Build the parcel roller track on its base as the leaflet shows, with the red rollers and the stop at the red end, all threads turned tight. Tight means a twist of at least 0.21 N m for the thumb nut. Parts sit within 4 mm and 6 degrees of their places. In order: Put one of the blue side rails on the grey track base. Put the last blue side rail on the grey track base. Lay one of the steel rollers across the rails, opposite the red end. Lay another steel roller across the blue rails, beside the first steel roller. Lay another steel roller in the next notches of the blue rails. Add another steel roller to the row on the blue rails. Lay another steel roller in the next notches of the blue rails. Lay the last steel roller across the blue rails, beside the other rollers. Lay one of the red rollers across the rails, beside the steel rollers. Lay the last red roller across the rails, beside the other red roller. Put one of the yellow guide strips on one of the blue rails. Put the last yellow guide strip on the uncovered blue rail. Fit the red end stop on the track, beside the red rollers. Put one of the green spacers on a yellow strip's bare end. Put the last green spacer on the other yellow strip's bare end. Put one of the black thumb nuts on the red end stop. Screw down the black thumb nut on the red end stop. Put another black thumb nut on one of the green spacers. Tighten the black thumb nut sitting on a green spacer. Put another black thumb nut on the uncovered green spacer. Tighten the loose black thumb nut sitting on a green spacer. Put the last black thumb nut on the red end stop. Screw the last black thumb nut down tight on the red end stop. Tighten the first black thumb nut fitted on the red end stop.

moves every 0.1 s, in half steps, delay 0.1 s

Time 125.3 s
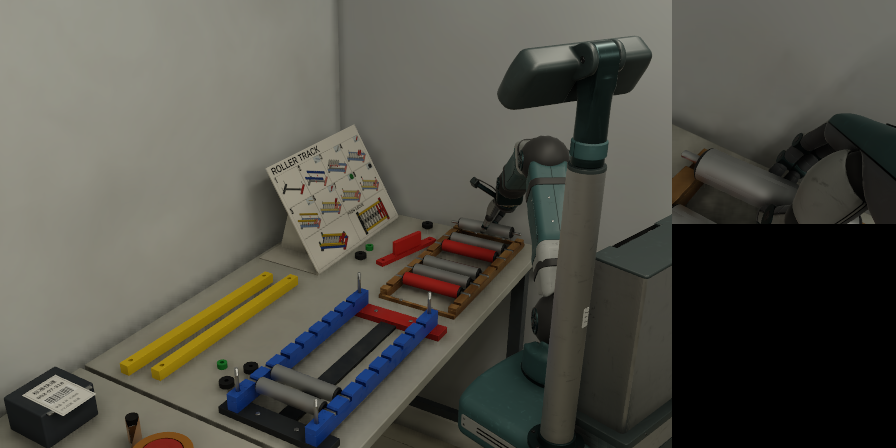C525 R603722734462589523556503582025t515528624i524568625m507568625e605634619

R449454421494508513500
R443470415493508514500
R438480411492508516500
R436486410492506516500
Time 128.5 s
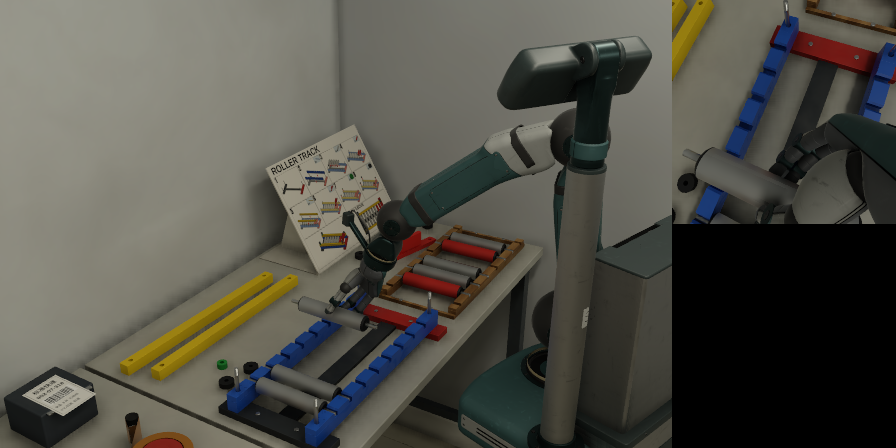C525 R498701585426561473539572558025t516528624i524568625m506568625e598602554

R479566466496498500500
R489564477
R494552488
R498530495
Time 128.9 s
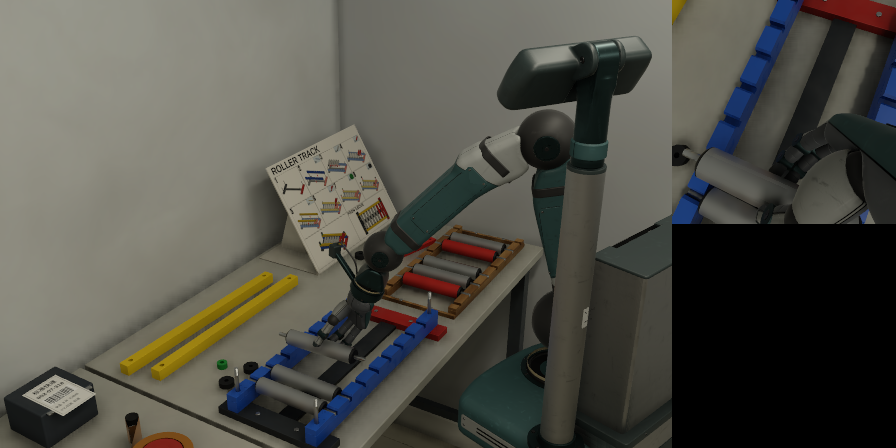C525 R493714577427561470538574556025t516528624i524568625m506568625e586604556

hold
hold
hold
R500504500501502503500
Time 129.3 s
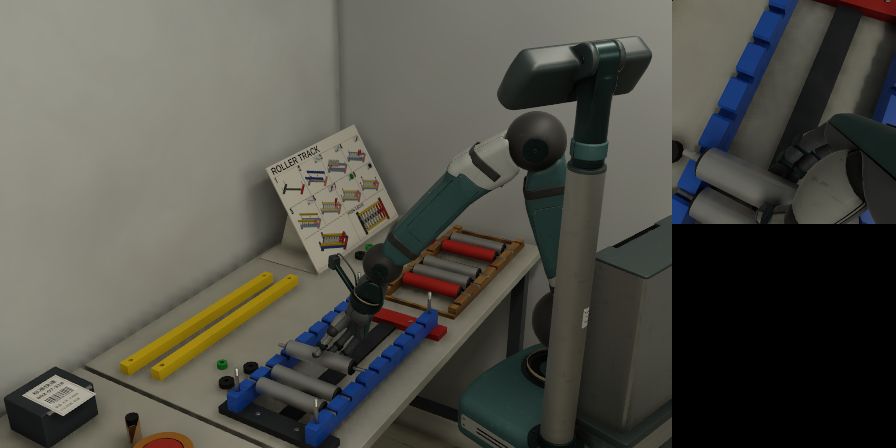C525 R492718576427561470538574556025t516528624i524568625m506568625e583604557

R498508499499504506500
R498508499
R500508500
R503510499
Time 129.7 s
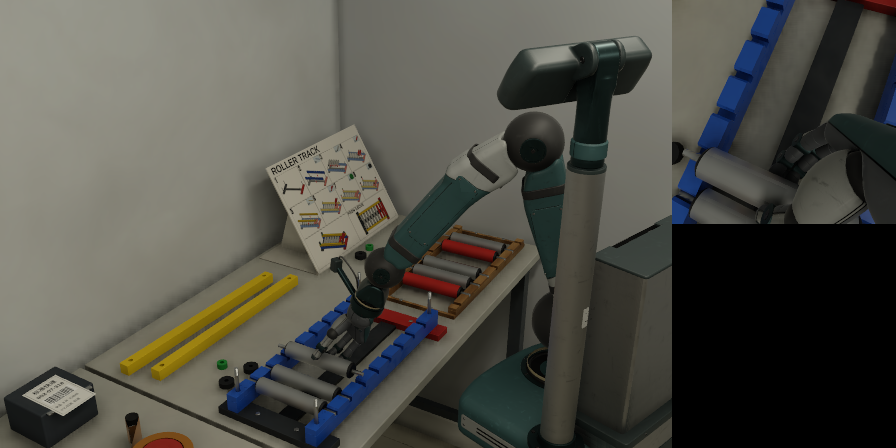C525 R492719576424559471537575555025t516528624i524568625m506568625e582605557

R504510500
R503512499
R500516500
R500516500t503529489i498483495
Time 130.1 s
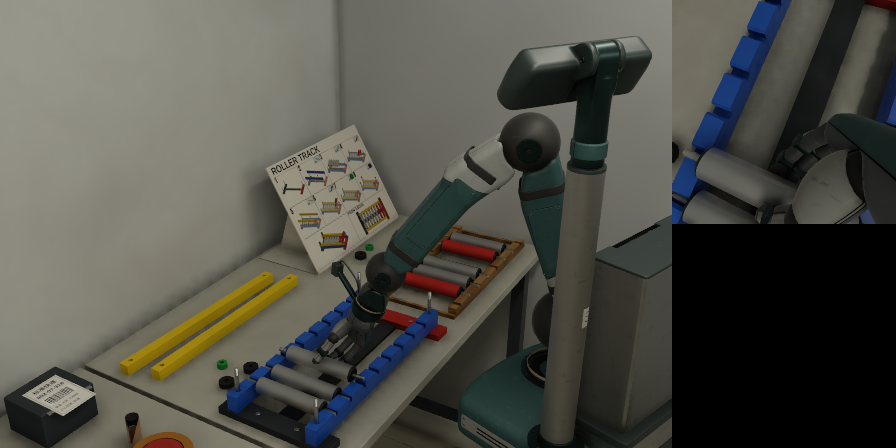C525 R492722576424559471537575555025t516528624i524568625m506568625e581605558

R500514500
R502512501
R500508500
R500504500
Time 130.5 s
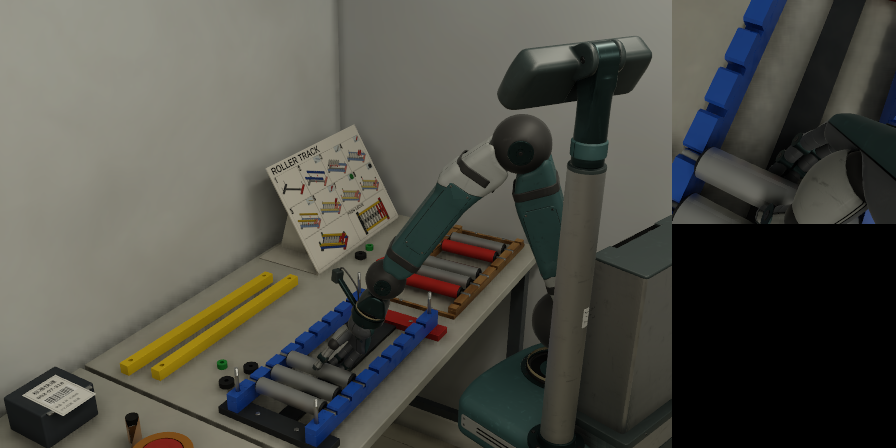C525 R492725576424559471537575555025t515528624i524568625m506568625e578606559

R500500500
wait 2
Rt501515496i499492498m500493498
Rt500499500i500499500m500499500
Rt500498500i500502500m500502500
Rt500496500i500504500m500504500
Rt500493500i500507500m500507500
Rt500493500i499507500m500507500
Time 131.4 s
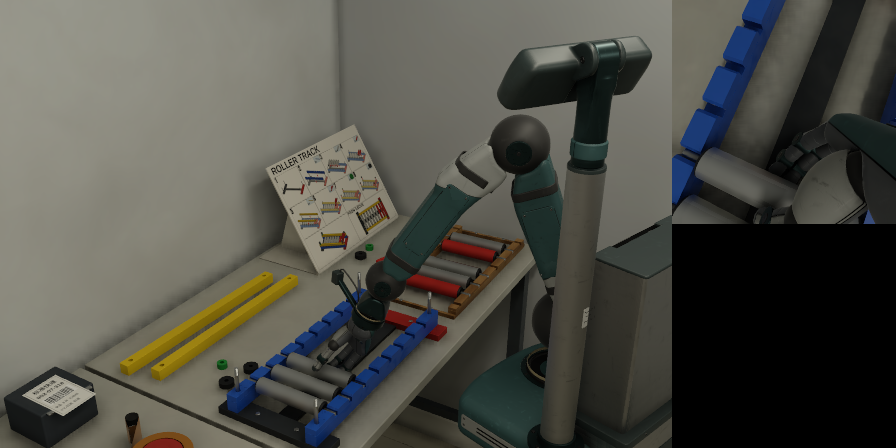C525 R492726576424559471537575555030t516525624i524570625m506570625e577606559

Rt500496500i499503500m500502500
hold
R505492509502500501500i500498500
R515478525503500499500
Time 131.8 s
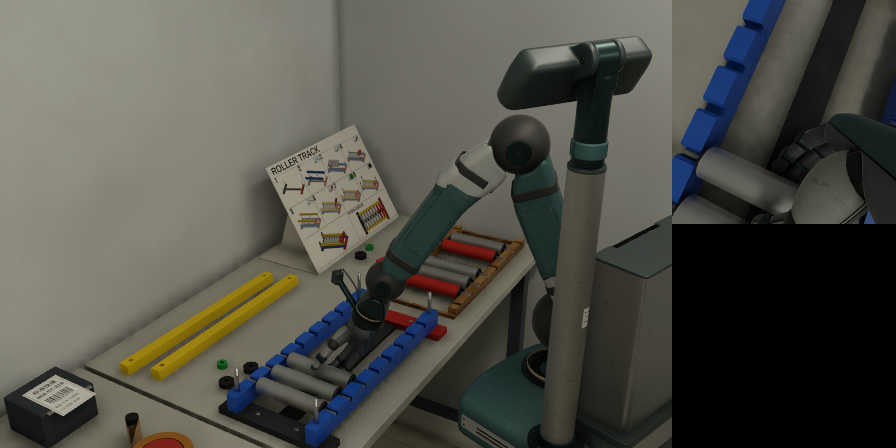C525 R492726576424559471537575555041t515519624i524576625m506575625e577606559

R530472543505500498500
R543478563508502497500
R552486578509504495500
R557490585509506495500
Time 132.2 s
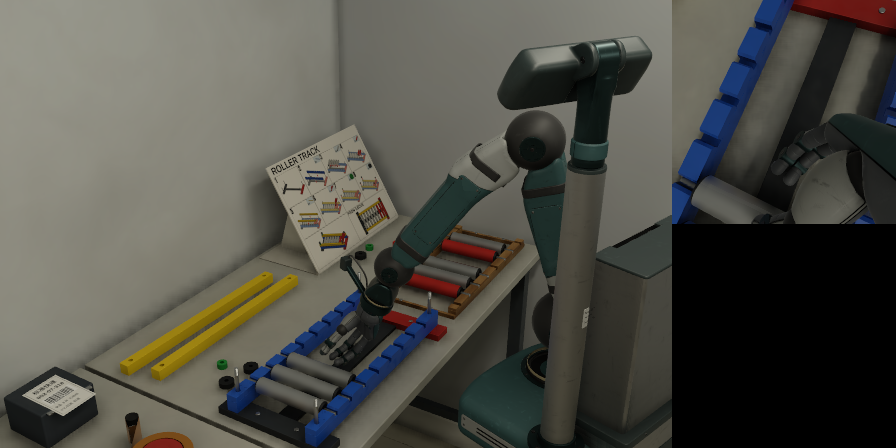C525 R498721585425560474538572558040t515519624i524574625m506574625e584604559

R562492589509508495500
R565494592510508494500
R564494594508508493500
R565494597508510493500
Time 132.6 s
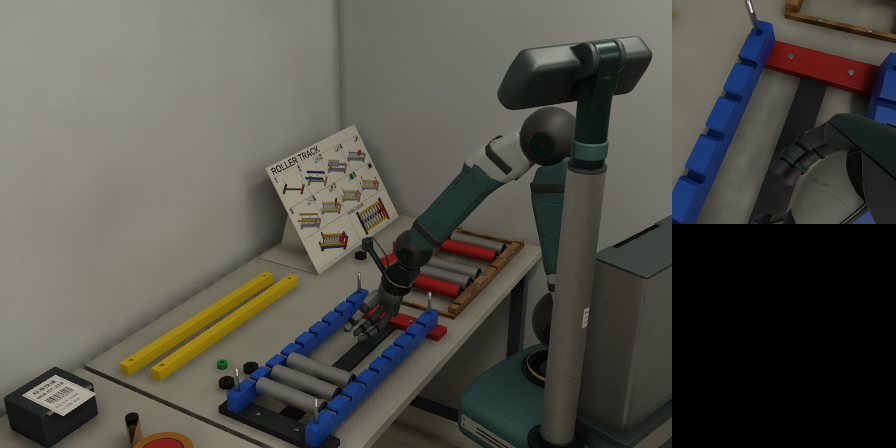C525 R511719603426565481543567561040t515519624i524574625m506574625e590603560

R567494598508508493500
R567496596508508493500
R567498596506508492500
R567496598506506492500
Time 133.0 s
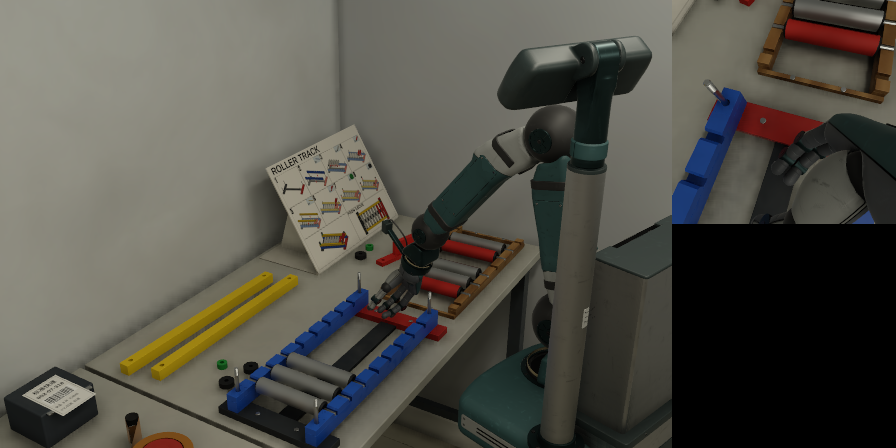C525 R525718623429569489550561561040t515519624i524574625m506574625e592603562

R568496599506504492500
R569496597504504491500
R567494596504504491500
R567496596504502491500
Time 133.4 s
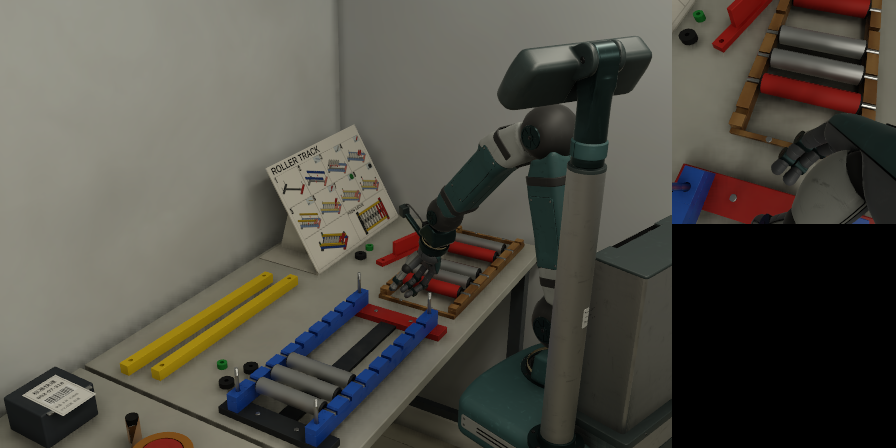C525 R538717643434574494556555562040t515519624i524574625m506574625e592604569

R569496597504500491500
R569496597504498491500
R567496596504498491500
R566496595502496490500
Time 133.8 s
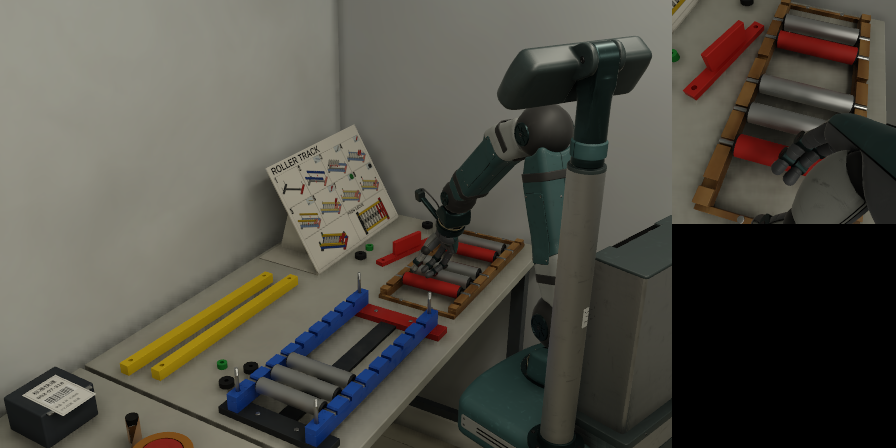C525 R552716664439579496560549563040t515519624i524574625m506574625e592607579

R566496595502494490500
R568496594502494490500
R566496593502492490500
R566494595502492490500
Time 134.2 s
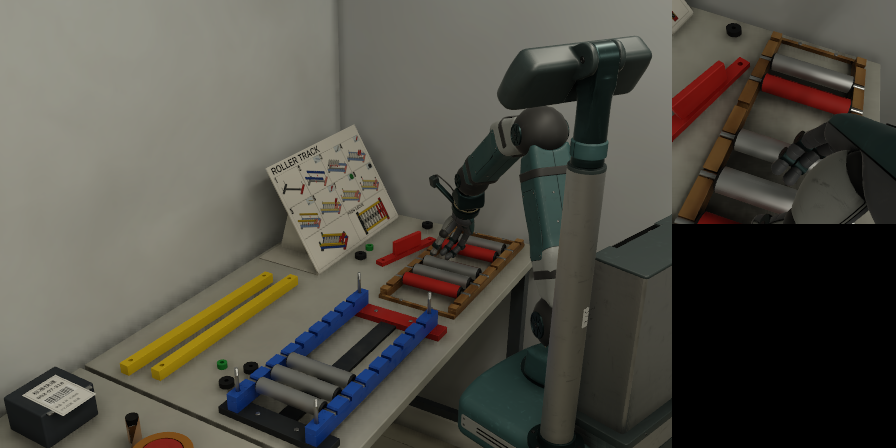C525 R567715684445584495561544566040t515519624i524574625m506574625e594612592

R564496594502490490500
R563496592502490490500
R564498590502490492500
R562502589502488492500
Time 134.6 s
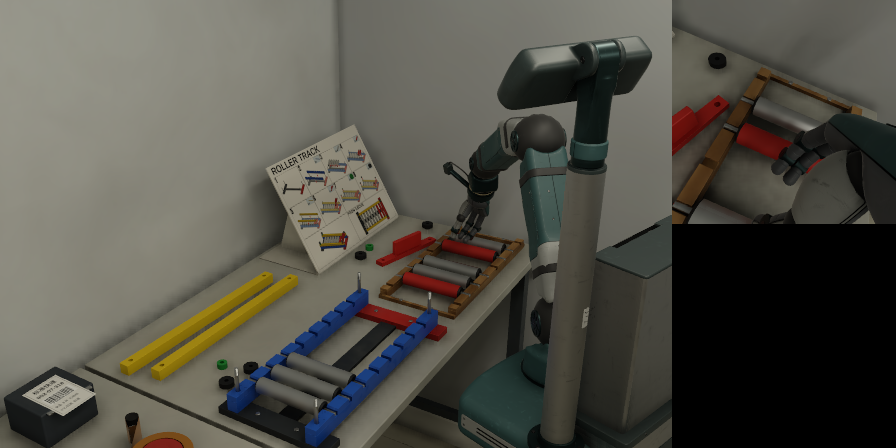C525 R581714704452587492559539571040t515519624i524574625m506574625e598621605

R558508587502488492500
R555518581502488492500
R544530565501490494500
R527538541502494496500
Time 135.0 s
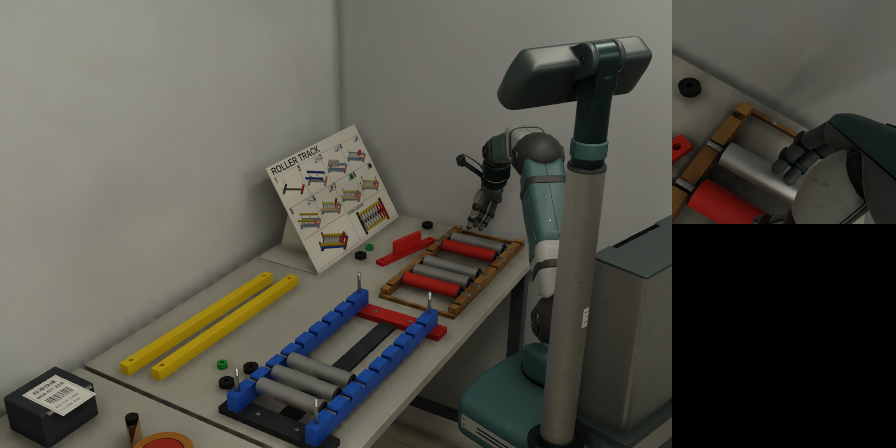C525 R594717723459590487554535576040t515519624i524574625m506574625e602635620

R515532520501496498500
hold
hold
hold
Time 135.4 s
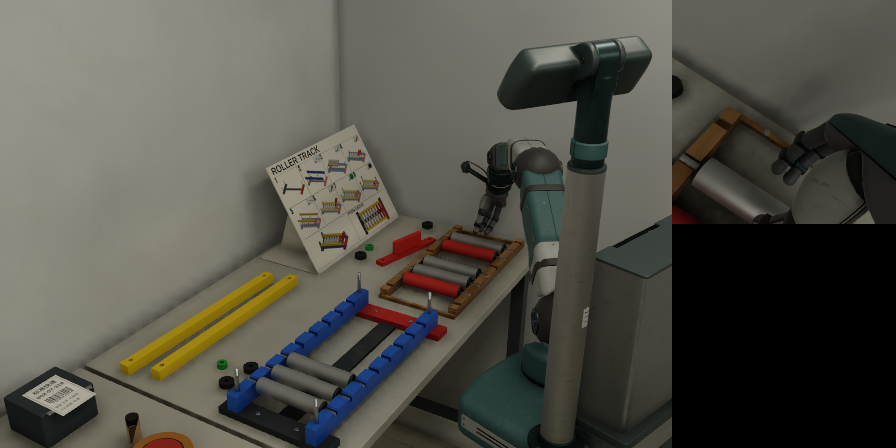C525 R598723728462591485552535578040t515519624i524574625m506574625e604643625

hold
R496518494502500501500
R493534488
R493538488
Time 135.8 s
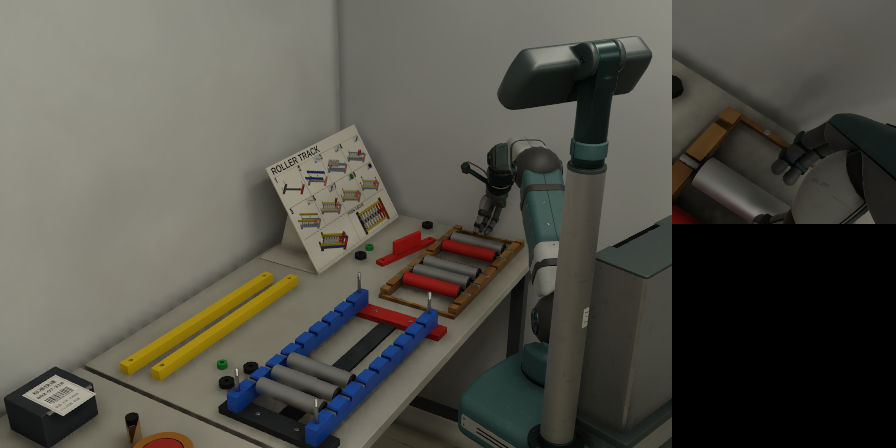C525 R598724728461591486553534578040t515519624i524574625m506574625e604643625

R494532490
R496520494
hold
hold
